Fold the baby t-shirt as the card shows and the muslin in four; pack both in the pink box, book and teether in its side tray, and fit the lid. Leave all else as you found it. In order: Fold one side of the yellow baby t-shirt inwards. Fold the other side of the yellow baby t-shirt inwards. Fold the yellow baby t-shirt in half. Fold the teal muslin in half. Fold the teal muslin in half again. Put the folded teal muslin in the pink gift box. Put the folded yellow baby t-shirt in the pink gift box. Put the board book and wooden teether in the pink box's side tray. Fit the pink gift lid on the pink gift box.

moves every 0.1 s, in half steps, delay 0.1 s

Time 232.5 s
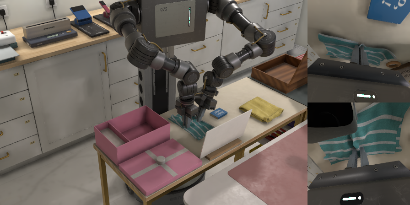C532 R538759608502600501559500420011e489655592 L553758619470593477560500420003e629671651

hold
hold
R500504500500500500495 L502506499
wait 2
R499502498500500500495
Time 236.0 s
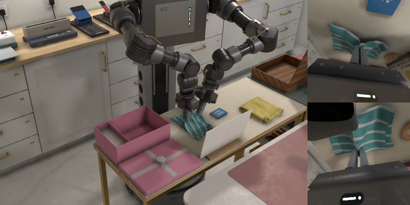C532 R538750608502600502559500420009e487649591 L553750619470593477560500420003e630665650

R499516498 L500518500
R499516498 L500516500
R499512498 L500514500
R497510500 L500510500
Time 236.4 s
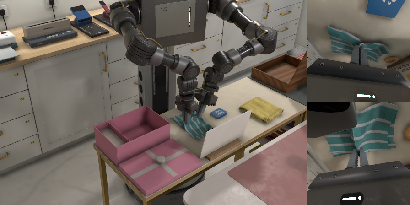C532 R538753608502600502559500419009e487652591 L553753619470593477560500420003e630668651

R497506500 L500506500
hold
R500500500
hold
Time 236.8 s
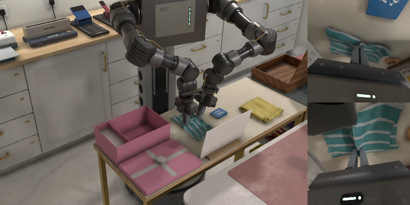C532 R537755608502600502559500419009e487653591 L553754619470593477560500420003e630669651

hold
R500500500500500500540
R500500500499500498540
R500500500500500500540
R500500500500500500535
hold
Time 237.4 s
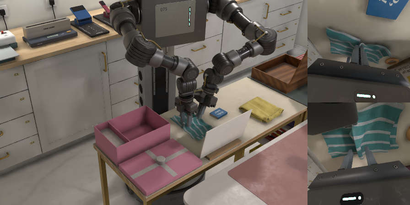C532 R537755608502600501559500419043e487653591 L553754619470593477560500420003e630669651

hold
hold
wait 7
R500500500500500500465
R502502499 L501502502
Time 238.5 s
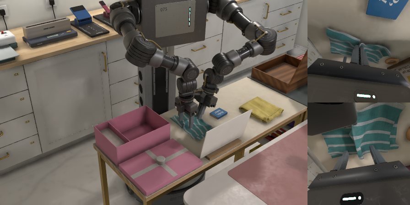C532 R537755607502600501559500419064e487653591 L553754619470593477560500420003e630669651

R502504499 L501506502
R500508500 L500508500
R500508500 L500506500
R500508500 L498506501500502503500
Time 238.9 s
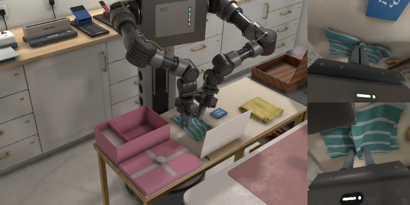C532 R538756607502600502559500420029e487654591 L553755619470593477560500420003e630669651

R500508500 L498506501
R500508500 L500508500
R500506500 L500508500
R500506500
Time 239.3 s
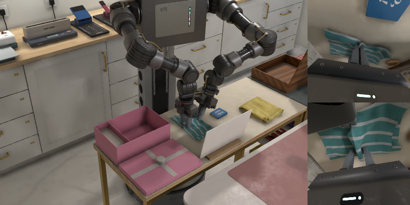C532 R538757607502600501559500419029e487655591 L553756619468592477559500419003e630670652

R500504500500498500500
L500506503
hold
hold
hold
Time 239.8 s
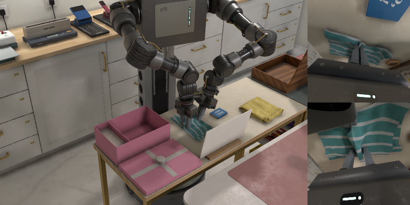C532 R538758607502600501560500420029e487655591 L553757619468592477559500419003e630671652

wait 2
R500502500
hold
R500504500
hold
R500504500
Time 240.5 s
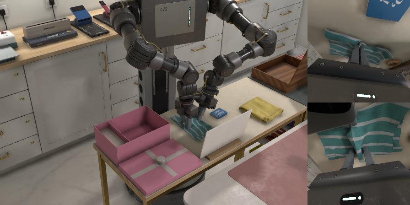C532 R537759607502600501560500420029e487656591 L553757619468592477559500419003e630671652

hold
hold
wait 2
R502500499500500500540
R502502499500500500540
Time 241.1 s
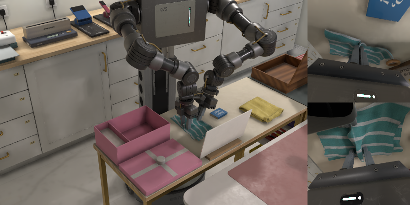C532 R537759607502600501560500420029e487656591 L553757619468592477559500419003e630671652

R500502500500500500540
R500502500500500500532
R500502500
R500504500
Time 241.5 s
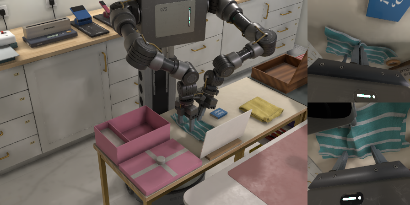C532 R538759607502600501560500420072e487656591 L553757619468592477559500419003e630671652

hold
hold
R500502500
hold
hold
hold
R500504500
hold
R500502500
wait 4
R498498501
R498494501500502500500
R498492501
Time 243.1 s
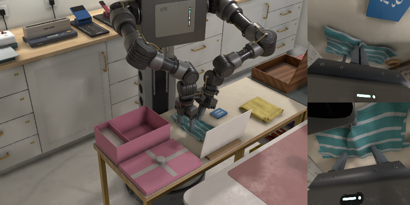C532 R537759607502600501560500420072e487656591 L553757619468592477559501419003e630671652

R500490500
hold
R500498500
hold
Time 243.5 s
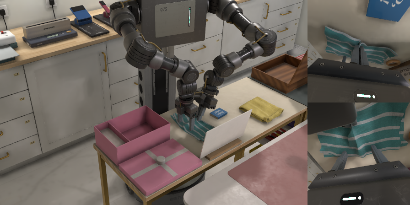C532 R537757607502600501559500420072e487655591 L553757619468592477559501419003e630671652

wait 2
R497498500500500500478
R496498501
hold
R500502500
R500506500
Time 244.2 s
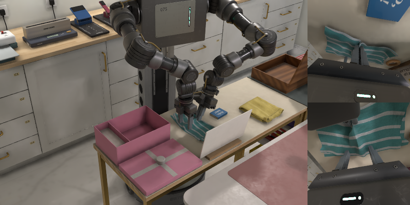C532 R537757608502600501559500420050e486655591 L553757619468592477559501419003e630671652

R500508500
R500506500
hold
hold
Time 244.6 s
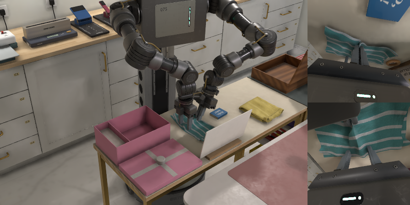C532 R537758608502600501559500419050e486656591 L553757619468592477559501419003e630671652

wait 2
R500502500
R500506500
R500506500
R500506500
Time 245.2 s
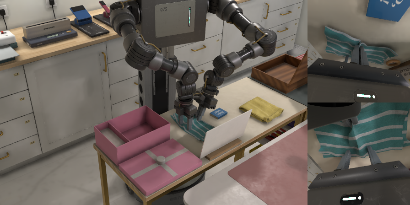C532 R537759608502600501559500419050e486656591 L553757619468592477559500419003e630671652

R500506500
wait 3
R500506500500500500496
hold
hold
R500506500500500500505
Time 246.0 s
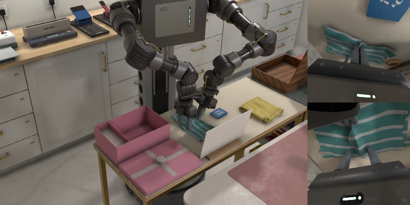C532 R537759608502600501559500419046e487657591 L553757619468592477559500419003e630671652

R500504500500500500505
R500504500500500500505
R502506499502500499505
R500506500502500499505
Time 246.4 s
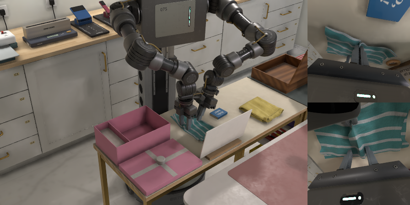C532 R537759608502600501559500419037e487657591 L553757619468592477559500419003e630671652

R500506500500500500505
R500504500500500500505
R500504500500500500505
R500506500500500500505
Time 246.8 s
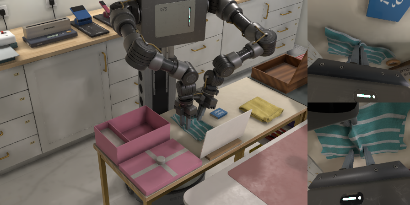C532 R537759608502600501559500419027e487657591 L553757619468592477559500419003e630671652

R500506500500500500505
R500506500500500500505
R500504500500500500505
R500506500500500500505
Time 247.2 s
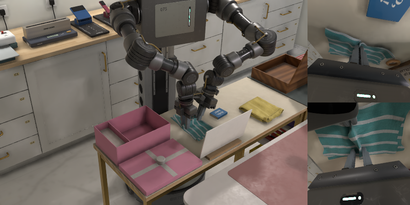C532 R537759608502600501559500419018e487657591 L553756619468592477559500419003e630671652

R500506500502500499505
R500506500502500499505
R498504501500500500505
R498506501501500502505
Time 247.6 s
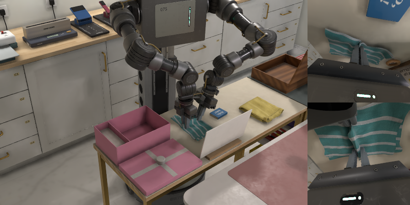C532 R537759607502600501559500419010e486657591 L553756619468592477559500419003e630671652

R498506501501500502505
hold
R497506500500500500505
hold
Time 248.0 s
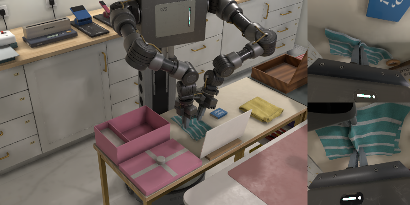C532 R537759607502600501559500419004e487657591 L553757619468592477559500419003e630671652

R498504501500500500505
R498506501
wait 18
R498502501 L503502500e496492495
R498496501 L503498500
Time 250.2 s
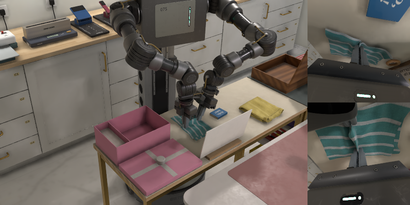C532 R537759607502600501559500419003e487657591 L553756619468592477559500419003e630671652

R497490500 L501490502502500499500
R499482498 L498484501
R500478500 L498480501500500497500
R500478500 L500482500
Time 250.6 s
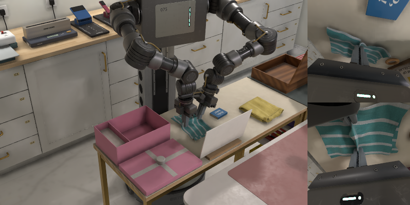C532 R537757607502600501559500419003e486655591 L553754619469592478559501419003e630668651

R500480500 L500482500
R500480500 L500482500
R500480500501498502500 L500480500
R500480500 L500480500
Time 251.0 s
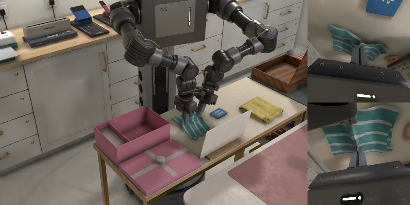C532 R537752607502600501559500419003e486652591 L553751619470593478559500419003e630665650

R501484502 L500484500502498499500
R500488500 L501490502
R500494500
L500498500
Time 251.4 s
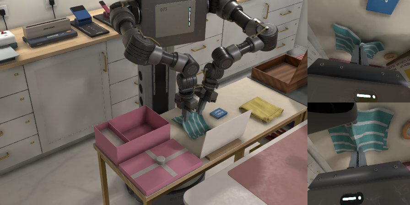C532 R537749607501600502560501420003e486650590 L553748619471593478560500420003e630663650

hold
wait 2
R500494500500502497500 L500494500498502501500
R500488500 L498488501
R500482500 L498482501
